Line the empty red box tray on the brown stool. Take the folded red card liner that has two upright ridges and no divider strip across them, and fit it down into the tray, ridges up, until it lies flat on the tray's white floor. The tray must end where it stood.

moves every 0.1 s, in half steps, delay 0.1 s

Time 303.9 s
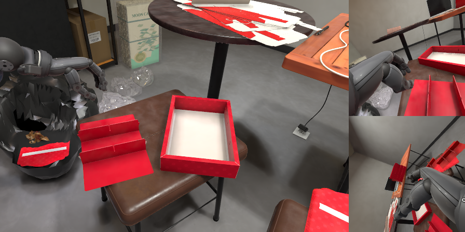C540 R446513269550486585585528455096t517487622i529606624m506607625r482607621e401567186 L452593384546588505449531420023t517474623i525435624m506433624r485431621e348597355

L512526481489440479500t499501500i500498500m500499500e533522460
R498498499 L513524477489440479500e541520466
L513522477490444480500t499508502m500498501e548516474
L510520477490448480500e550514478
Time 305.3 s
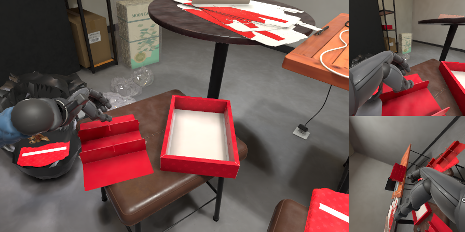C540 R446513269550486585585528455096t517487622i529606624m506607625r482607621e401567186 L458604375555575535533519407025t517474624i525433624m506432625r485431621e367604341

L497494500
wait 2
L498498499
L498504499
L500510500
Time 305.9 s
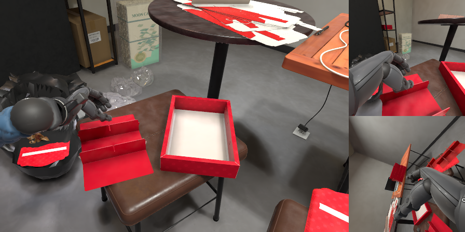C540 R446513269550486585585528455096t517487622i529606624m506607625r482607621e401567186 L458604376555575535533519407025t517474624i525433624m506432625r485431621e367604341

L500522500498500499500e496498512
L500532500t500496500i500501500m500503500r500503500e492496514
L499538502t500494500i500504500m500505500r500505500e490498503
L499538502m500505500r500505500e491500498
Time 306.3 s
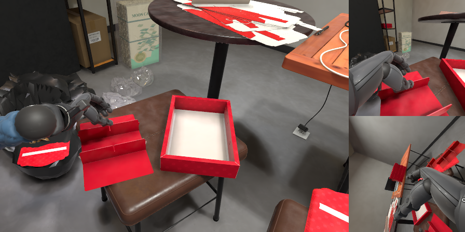C540 R446513269550486585585528455096t517487622i529606624m506607625r482607621e401567186 L458609376556576534533518407025t517474624i525433624m506432625r486432621e365604343

L500534500t500495500i500504500m500505500r500505500e494498508
L498526499t500496500i500504500m500505500r500505500e498498509
L498516499t500496500i500504500m500505500r500505500e500498503
L498508499t500496500i500504500m500505500r500505500
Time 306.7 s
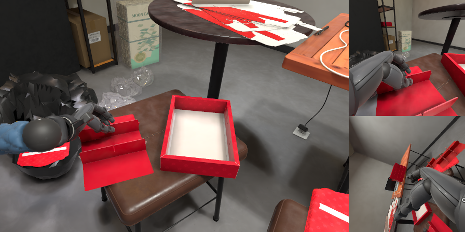C540 R446513269550486585585528455096t517487622i529606624m506607625r482607621e401567186 L458618376556575535533518407012t517467624i525438624m506439625r486438621e363604344

L498502499t500496500i500504500m500505500r500505500
Lt500496500i500504500m500505500r500505500
Lt500495500i500504500m500505500r500506500
Lt500495500i500504500
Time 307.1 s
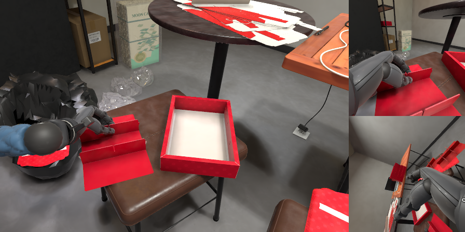C540 R446513269550486585585528455096t517487622i529606624m506607625r482607621e401567186 L458619376556575535533518407002t517462624i524442624m506445625r487445621e363603344

Lt500500499i500505500m500501500
Lt501496498i500502499m500502498r500504500
Lt501488496i500505498m500504498
Lt502480493i499508496m500505497
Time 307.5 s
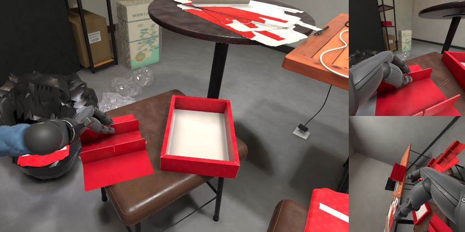C540 R446513269550486585585528455096t517487622i529606624m506607625r482607621e401567186 L458619376556575535533518407000t517462624i524446625m506447625r487449621e363603344

Lt502479492i499509496m500506498r500503498
L498490499504500501500t502481492i499510495m500506497
L496480495509500502500r500503498
L497466488516500505500
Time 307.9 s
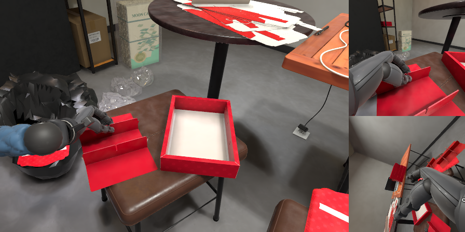C540 R446513269550486585585528455096t517487622i529606624m506607625r482607621e401567186 L458619376555575536533520408000t517459623i524445624m506448625r487451621e363603344

L498456483524500508500t502482493i499511496
L499448479530500510500
L498442476531500512500e525504494
L501440476534502511500e521506483
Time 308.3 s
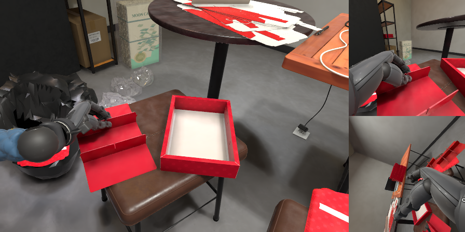C540 R446513269550486585585528455096t517487622i529606624m506607625r482607621e401567186 L458610373551571548531537412000t517459623i524445624m506448624r487451621e366604344

L503444477534504511500e518504486
L506448476533504510500e516502489
L507452478533508510500e510502487
L511458479534512508500
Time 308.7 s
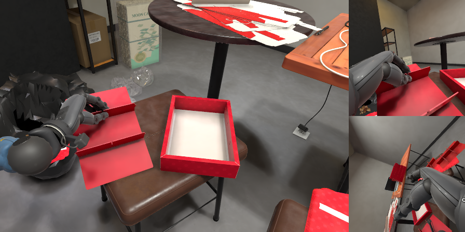C540 R446513269550486585585528455096t517487622i529606624m506607625r482607621e401567186 L458598368546561564525560424000t517459623i524445624m506448624r487451621e369604341

L514462478532514507500
L514466478531518506500
L513470477529520505500
L511474479528522504500
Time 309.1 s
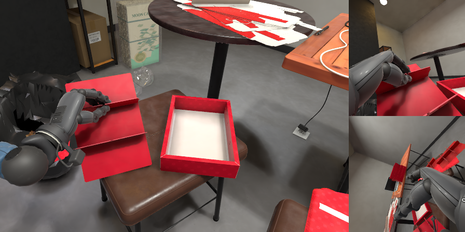C540 R446513269550486585585528455096t517487622i529606624m506607625r482607621e401567186 L462589364550547572513579440000t517459623i524445624m506448624r487451621e370604344

L510478480526524502500
L507480478524526501500
L504480478523526500500
L501482478523528500500
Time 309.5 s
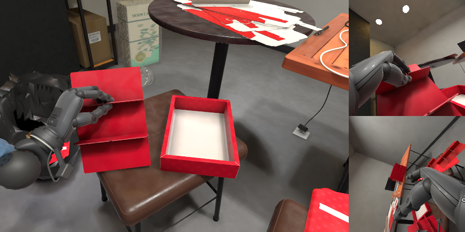C540 R446513269550486585585528455096t517487622i529606624m506607625r482607621e401567186 L465585359562534570501590456000t517459623i524445624m506448624r487451621e367601353

L497482480521528499500
L495474481518528496500
L494466485515524497500
L494452488512518497500e501472544
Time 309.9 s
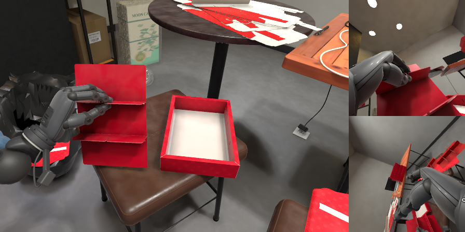C540 R446513269550486585585528455096t517487622i529606624m506607625r482607621e401567186 L465580354577523560494596471000t517459623i524445624m506448624r487451621e363595364

L496438492508512499500
L498432496
L498434499501502498500
L497450500
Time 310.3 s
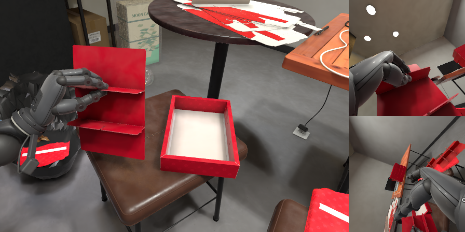C540 R446513269550486585585528455096t517487622i529606624m506607625r482607621e401567186 L465568352582519554492597478000t517459623i524445624m506448624r487451621e363590371

L497466500
L498482499
hold
hold
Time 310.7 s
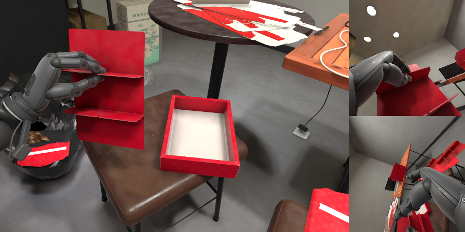C540 R446513269550486585585528455096t517487622i529606624m506607625r482607621e401567186 L465561352583518553493597478000t517459623i524445624m506448624r487451621e364589372

L507498500
L522498501e526502500
L540496503500500503500
L559496505
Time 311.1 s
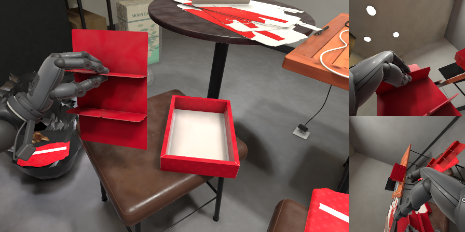C540 R446513269550486585585528455096t517487622i529606624m506607625r482607621e401567186 L467561352583518553493597478000t517459623i524445624m506448624r487451621e367589372

L576498506500502503500
L586500506499504504500e570502488
L588498507e573498488
L588496507500502503500m500505498e572496482
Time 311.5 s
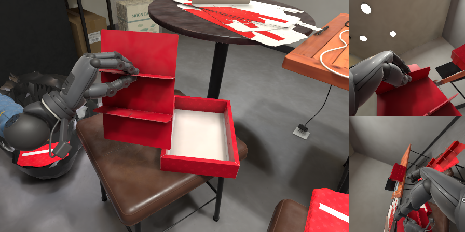C540 R446514269550486585585528455096t517487622i529606624m506607625r482607621e401567186 L484561354583520553490597478000t517459623i524445624m506448624r487451621e379591370

L588496507499502504500e570494478
L588498507499502504500
L591500507499504504500
L588500507499504504500
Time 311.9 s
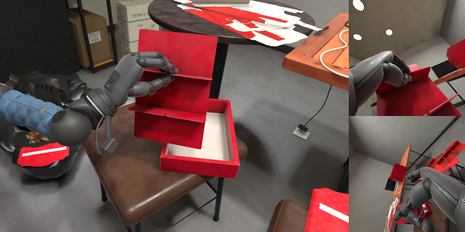C540 R446513269550486585585528455096t517487622i529606624m506607625r482607621e401567186 L504562356582523552487597478000t517459623i524445624m506448625r487451621e394589365

L578502504
L563508503500502503500
L543514503
L524516501
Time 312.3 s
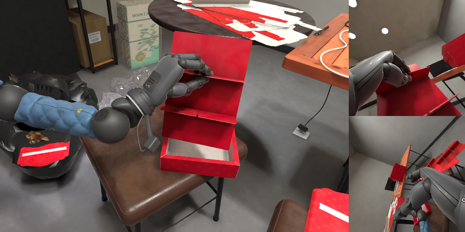C540 R446513269550486585585528455096t517487622i529606624m506607625r482607621e401567186 L522563357583525551485596478000t517459623i524445624m506448625r487451621e407587359

L508512499
L501508498
hold
hold
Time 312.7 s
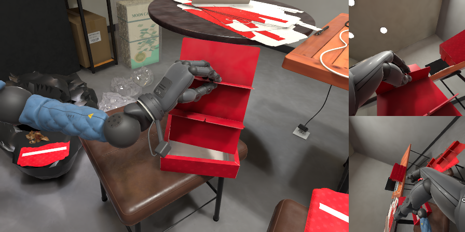C540 R446513269550486585585528455096t517487622i529606624m506607625r482607621e401567186 L526567358583525550484596478000t517459623i524445624m506448625r487451621e409587358

hold
hold
L497498498502500501500
L497500498
L498504496
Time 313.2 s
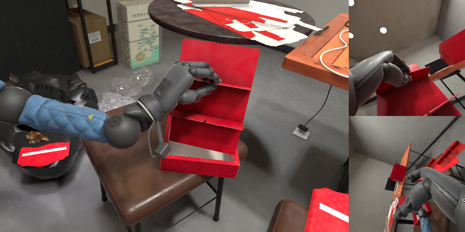C540 R446513269550486585585528455096t517487622i529606624m506607625r482607621e401567186 L526567357583526550484596478000t517459623i524445624m506448625r487451621e409587358

L498510496502498501500
L498514496502496501500
L497518498500494500500
L495520496500490500500
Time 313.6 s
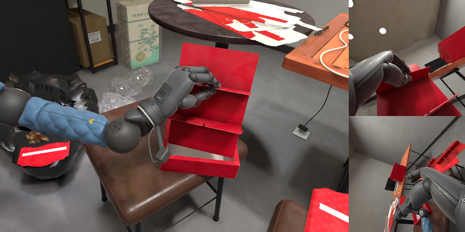C540 R446513269550486585585528455096t517487622i529606624m506607625r482607621e401567186 L526570357582526552483596479000t517459623i524445624m506448625r487451621e409587356

L495520494500486500500
L495520494500484500500
L495520494500484500500
L496520495498488499500
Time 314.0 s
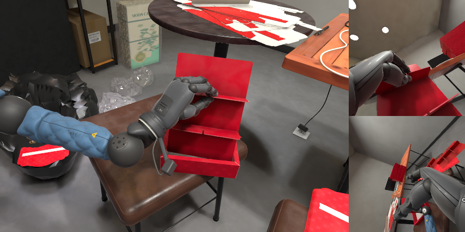C540 R446513269550486585585528455096t517487622i529606624m506607625r482607621e401567186 L525576356576526559485596477000t517459623i524445624m506448625r487451621e410589351

L496520499496492499500
L497518510489496501500
L500516523483498502500
L502512534478500503500e502496507
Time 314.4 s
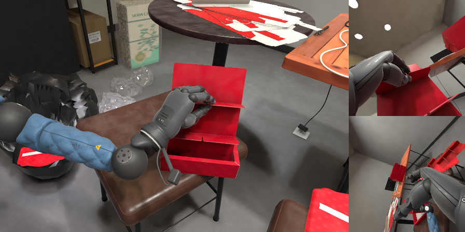C540 R446513269550486585585528455096t517487622i529606624m506607625r482607621e401567186 L524581357572529563487595472000t517459623i524445624m506448625r487451621e412590346

L502510540472500504500e501494511
L503508545468500503500
L503510545468500503500
L503514545469500504500
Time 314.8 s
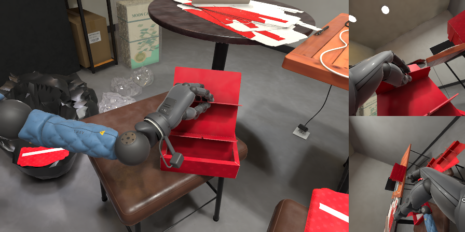C540 R446513269550486585585528455096t517487622i529606624m506607625r482607621e401567186 L525586365571543556485587453000t517459623i524445624m506448625r487451621e411590348

L501518544469500504500
L503520542468500503500
L501522541466500504500
L502524540468500506500
